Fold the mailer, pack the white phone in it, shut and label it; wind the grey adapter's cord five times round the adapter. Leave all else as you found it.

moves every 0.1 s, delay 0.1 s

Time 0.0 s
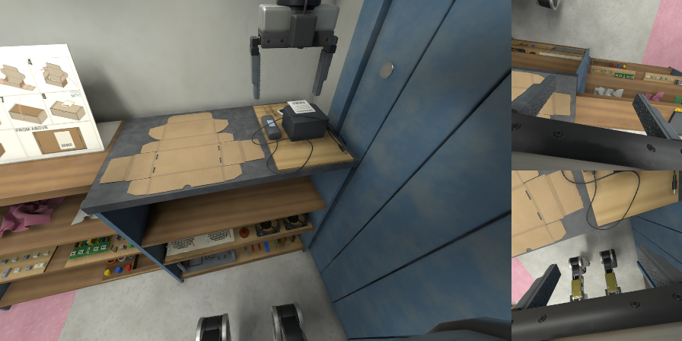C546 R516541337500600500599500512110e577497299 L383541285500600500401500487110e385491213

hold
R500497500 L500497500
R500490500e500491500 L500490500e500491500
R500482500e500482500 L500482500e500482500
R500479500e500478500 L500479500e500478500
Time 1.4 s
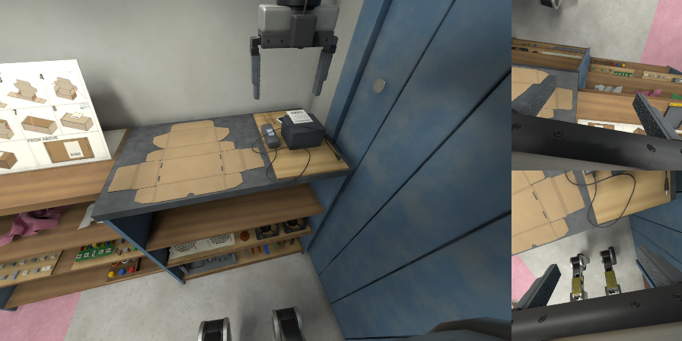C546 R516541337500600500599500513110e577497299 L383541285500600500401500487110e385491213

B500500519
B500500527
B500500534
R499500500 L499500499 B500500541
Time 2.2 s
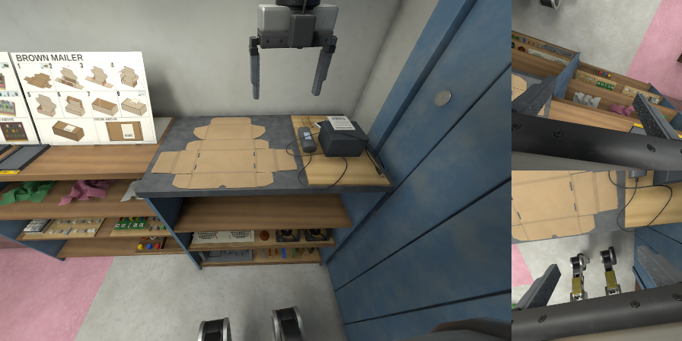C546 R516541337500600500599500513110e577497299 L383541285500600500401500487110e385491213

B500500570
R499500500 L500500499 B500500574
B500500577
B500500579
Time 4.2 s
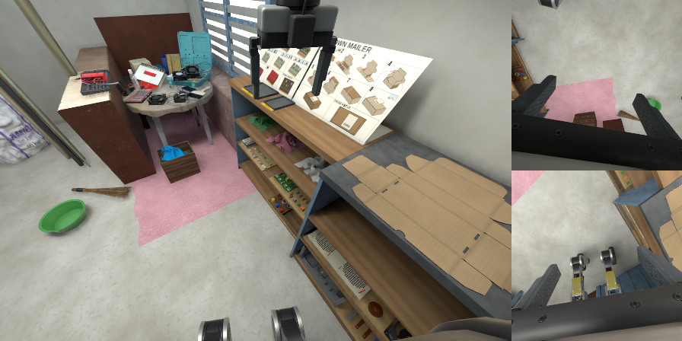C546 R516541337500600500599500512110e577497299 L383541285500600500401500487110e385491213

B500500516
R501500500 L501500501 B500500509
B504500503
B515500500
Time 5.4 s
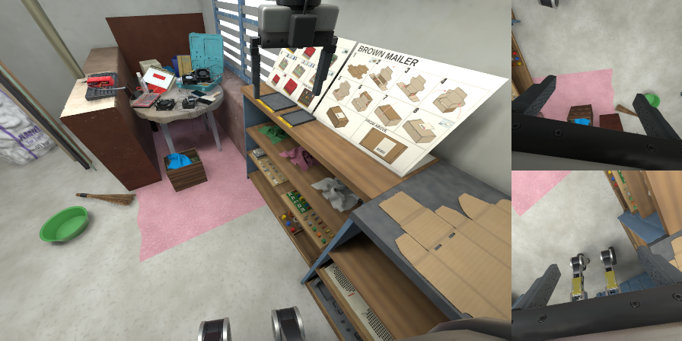C546 R516542337500600500599500512110e577497299 L383541285500600500401500487110e385491212

B507500499
B499500494
B498500486
B499500477
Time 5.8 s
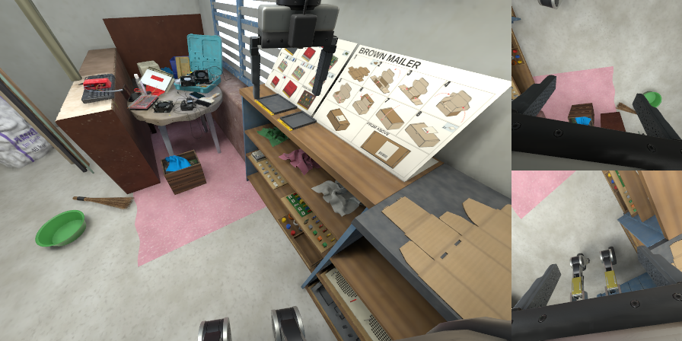C546 R516541337500600500599500513110e577497300 L383541285500600500401500487110e385491213

R501501501 L501500502 B500500469
R501500500 L501500501 B501500461
B501500454
B500500447
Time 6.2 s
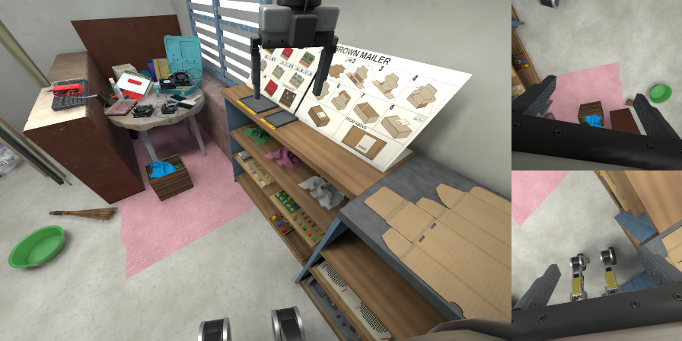C546 R516541337500600500599500512110e577497299 L383541285500600500401500487110e385491213

R501500500 B500500441
B500500435
L500500501 B500500431
B500500427
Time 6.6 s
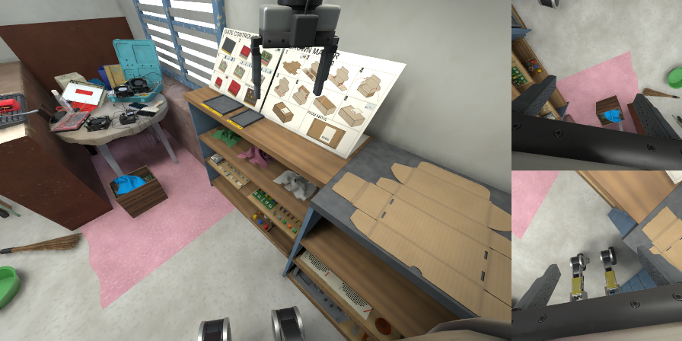C546 R517541337500600500599500512110e575497301 L383541285500600500401500487110e385491210

B500500423
B500500420
L501500500 B500500419
B500500418
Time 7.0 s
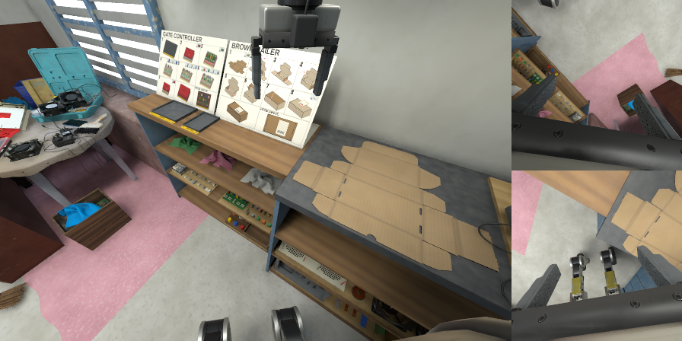C546 R517541337500600500599500512110e577497299 L383541285500600500401500487110e385491213

B500500418
B500500419
B500500422
B500500424
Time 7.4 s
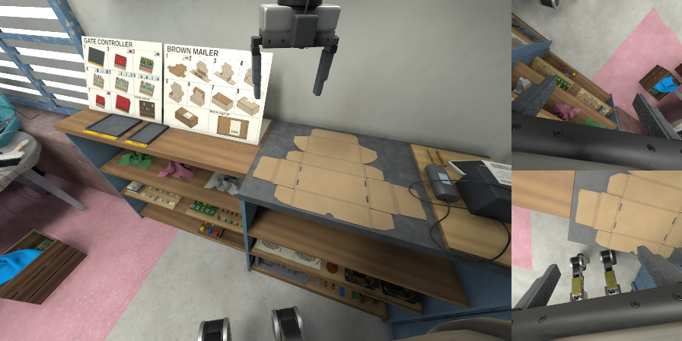C546 R516541337500600500599500512110e577497299 L383541285500600500401500487110e385491213

B500500428
B500500432
B500500437
B500500443
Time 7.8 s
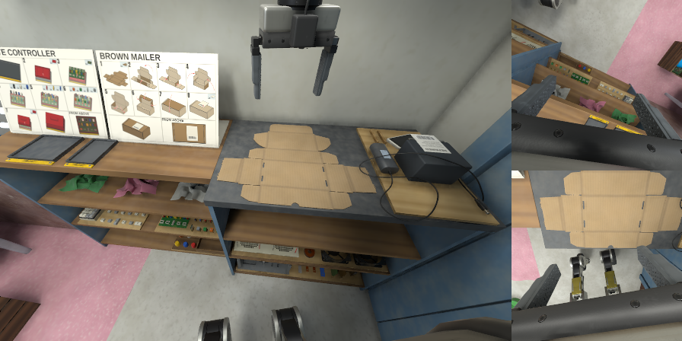C546 R516541337500600500599500513110e577497299 L383541285500600500401500487110e385491213

B500500449
L499500499 B500500456
B500500464
R499500500 B500500472
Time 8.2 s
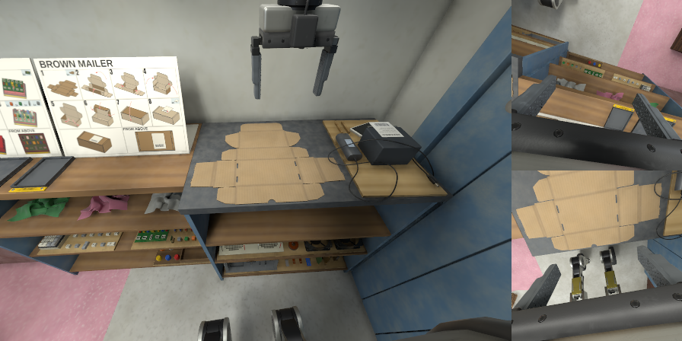C546 R516541337500600500599500513110e576497300 L383541285500600500401500487110e385491212

B500500480
B500500488
R499500500 L499500499
hold
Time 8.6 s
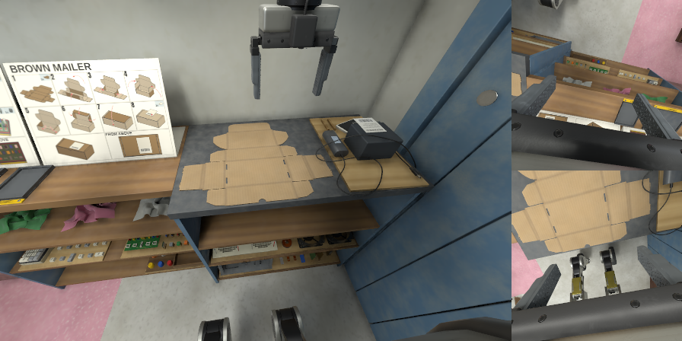C546 R516541337500600500599500513110e577497299 L383541285500600500401500487110e385491213

hold
hold
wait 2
L500502502501500499500
L501505504503501499500
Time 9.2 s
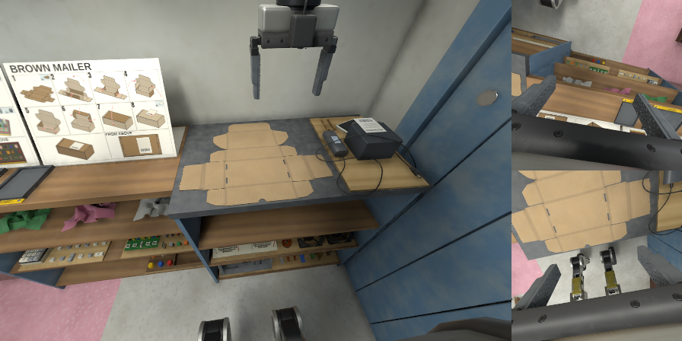C546 R516541337500600500599500513110e577497299 L383541285500600500401500487110e385491213

L502508507505502498500
L504511510506502497500
L506514513508502496500
L509515516510503495500
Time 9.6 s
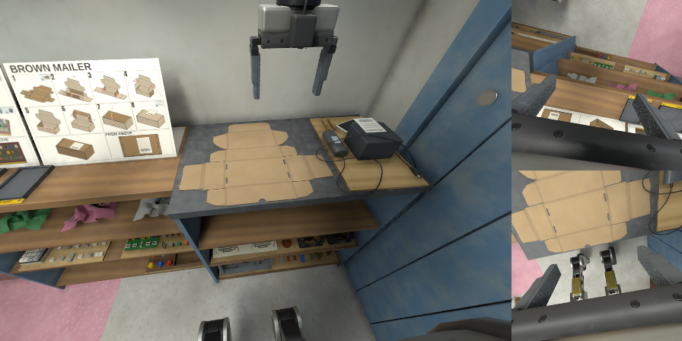C546 R516541337500600500599500513110e577497299 L384545289504600508401505490110e382496212

L512516519512504494500
L516516523514505493500
L520516527516506492500e489525499
L525514530518506492500
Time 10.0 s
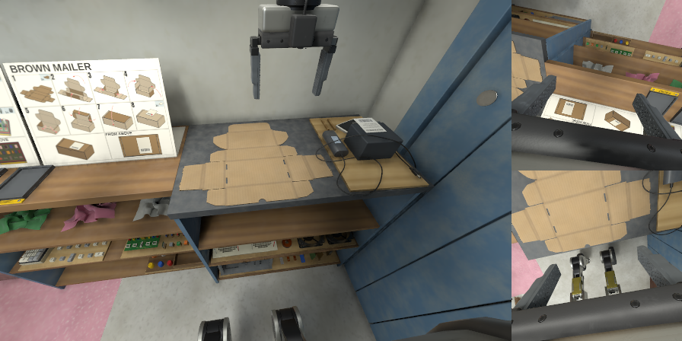C546 R516541337500600500599500513110e577497299 L390552298515595526401516499110e377506212

L529510533521507492500
L532505537524508492500
L533498540526508493500e490539508
L531490543530509496500e492538512
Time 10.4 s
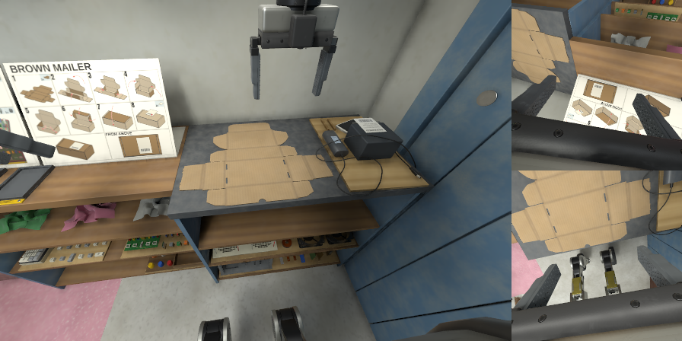C546 R516541337500600500599500512110e577498299 L403556313530580553405525516110e372521214

L525481545534509501500e494534514
L518472544537507507500
L511466541538506512500
L505462535538505516500e499519515
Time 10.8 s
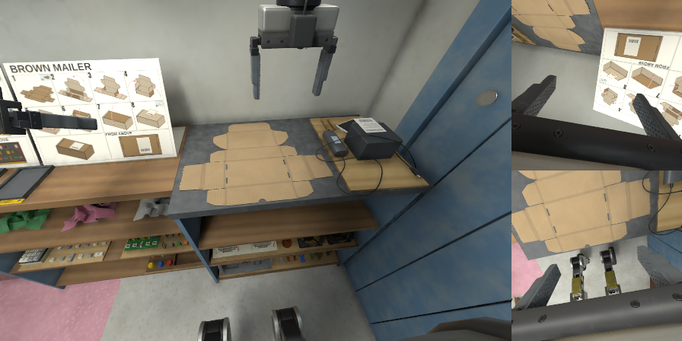C546 R516541337500600500599500512110e577497299 L413547332535546581407506537110e371535221

L503459529538504520500e500514513
L504458522537504522500e501512513
L508459515536505524500e501512512
L513460509536505526500e502509515
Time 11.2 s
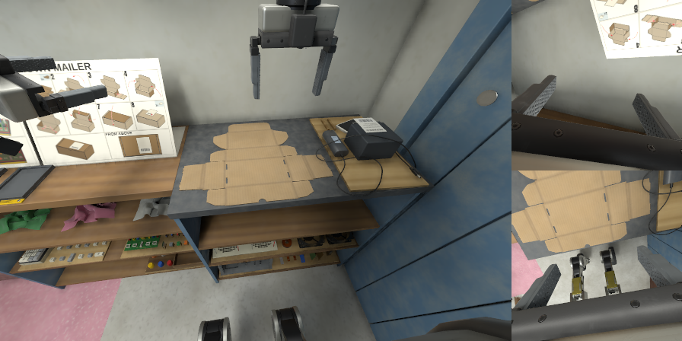C546 R516541337500600500599500513110e577497299 L416529343535507594416458534110e371541227

L521462503536505527500e502510515
L528467496536507527500
L534474490535509528500
L540480485534509528500
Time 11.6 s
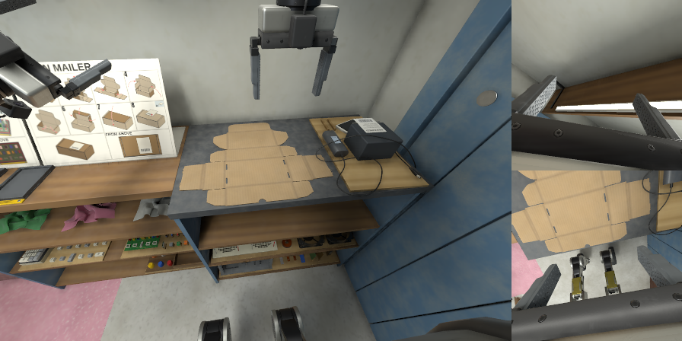C546 R516541337500600500599500512110e577497299 L424516344545477586441420510110e372544232

L544488481534510529500e504509518
L545499478532511530500e505509518
L545508476531512530500e504504516
L543517476530512530500
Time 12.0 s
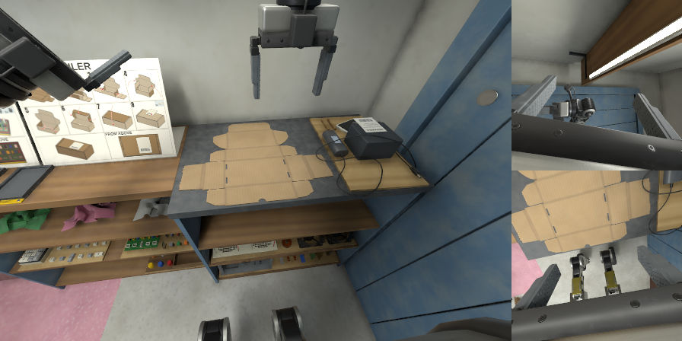C546 R516541337500600500599500512110e577497299 L445511334574465558483408465110e374547241

L538524478528512530500
L532532480525512529500
L526537482523512529500
L519541486522512529500
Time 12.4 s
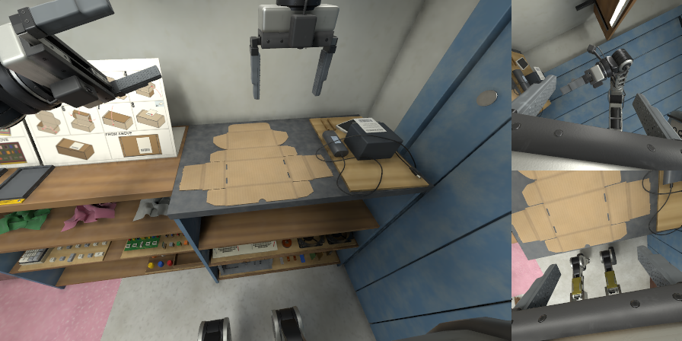C546 R516541337500600500599500513110e577497299 L461522325594485531511429431110e375546247

L513542489520511528500
L507543493518510527500
L501542495516510526500
L496540498513509525500
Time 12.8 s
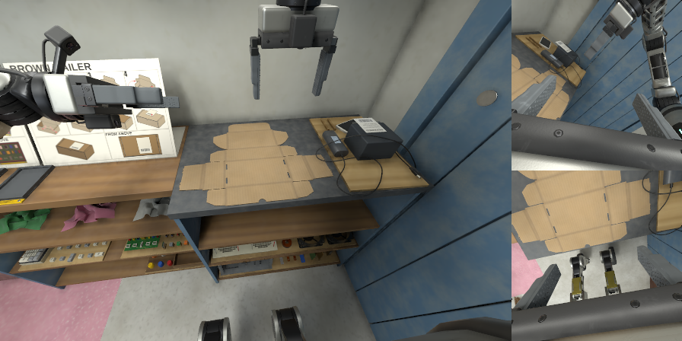C546 R516541337500600500599500513110e577497299 L466539321598514517521457412110e377545251

L493538500512508523500
L490534501510508521500
L488530502509507520500
L487526503508506518500
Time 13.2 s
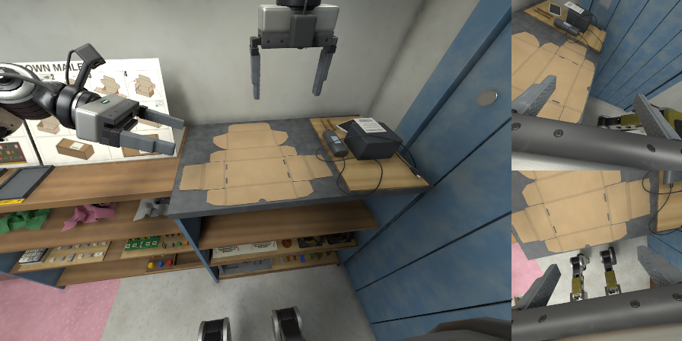C546 R516541337500600500599500513110e577497299 L462557321587548509519484403110e378543255

L487522503506505515500
L488518503504504513500
L490514503503503511500
L492511503503503509500
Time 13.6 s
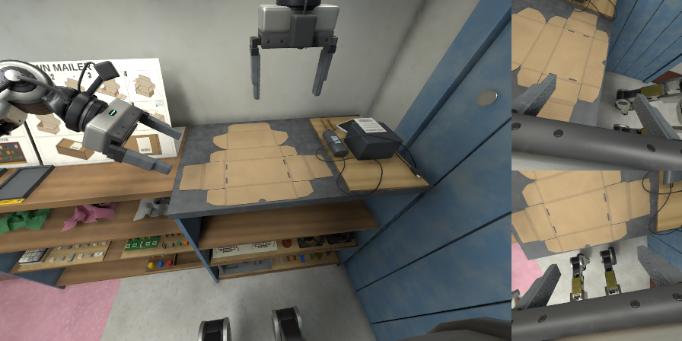C546 R516541337500600500599500513110e577497299 L458565322577564508515495401110e379543256

L494507502502502506500
L497504501501501503500
hold
hold
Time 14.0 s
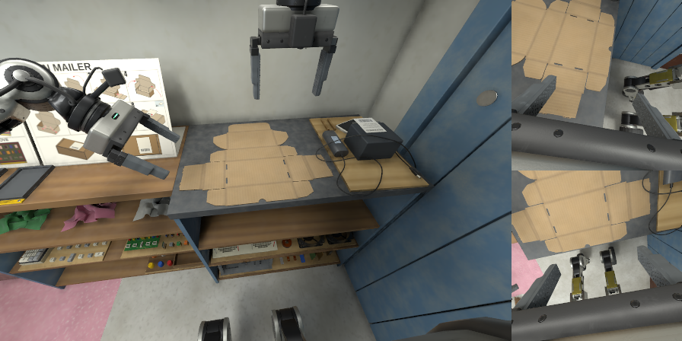C546 R516541337500600500599500512110e577497299 L455569323570571508511500401110e379542258

hold
R510518511502500500460 L497513518500500500460
R519536523503500500460 L495526536500500500460
R523545528503500501460 L496533543500500500460
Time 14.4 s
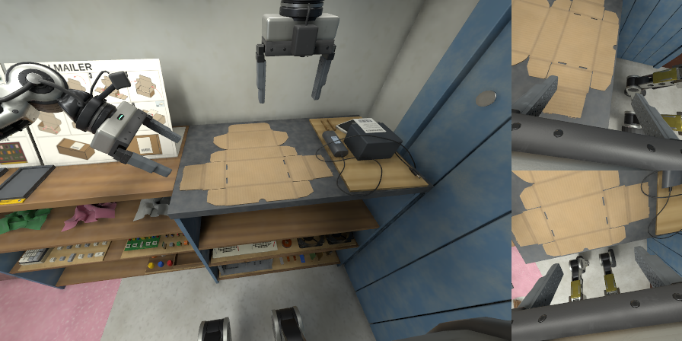C546 R520549342500600502599500512072e580502300 L454574331570571508511500401075e382544263

R523543527504500501460 L495532543500500500460
R523542526504500500460 L494532542500499500460
R523542526504500500467e510518502 L495532543501499500463
R522541526504500501500 L495531542
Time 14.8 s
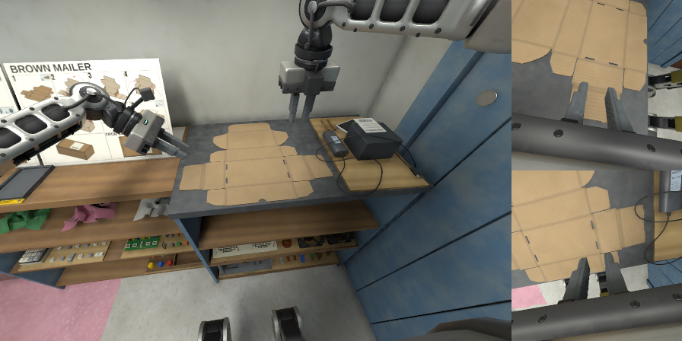C546 R529566352499600507599500513009e584509302 L452586347571570508512499401012e390549272

R522539525504501501500 L496528539
R522540525504501500500 L497519526
R522541525504500500500 L499508510500500501500
R522541525505500500500
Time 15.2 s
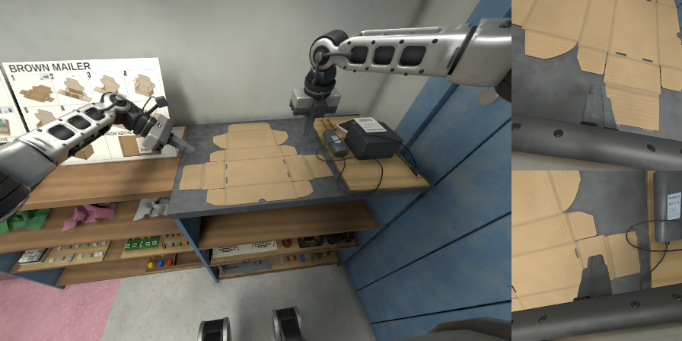C546 R540586364499599513599500512000e588520303 L450596360571570508511500401000e405552284

R522541526505500501500
R515528518
R506510506501500500500
R500500501 L500499500
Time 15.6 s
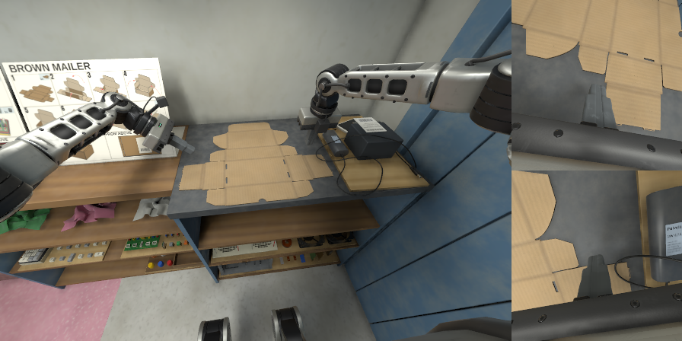C546 R546598371498599517599500512000e588527304 L450596360570571508511500401000e405552284

hold
hold
R499506499 L499507500
R498515498 L499516499
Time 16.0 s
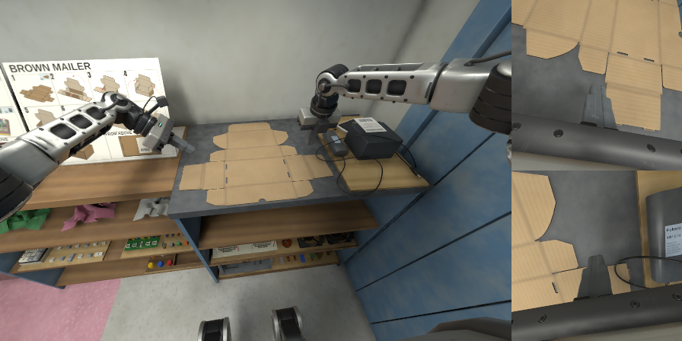C546 R546598372498598517599500512000e588527305 L450597360570571508511500401000e405552284

R498521498 L499521499
R499520497e498504501 L499520499
R501513488e506498497 L500513489
R502504477e517495491 L501506477
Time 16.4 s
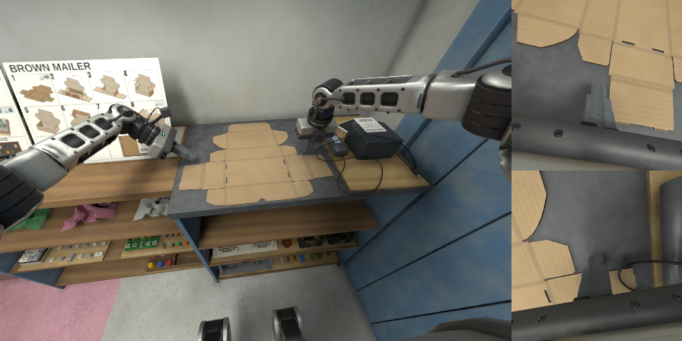C546 R546607369498598517599500512000e588529304 L450605358570571508511500401000e405556282

R503500470 L502501469
R504500469 L504501467
R504501470 L505501467
R504501471 L505501468
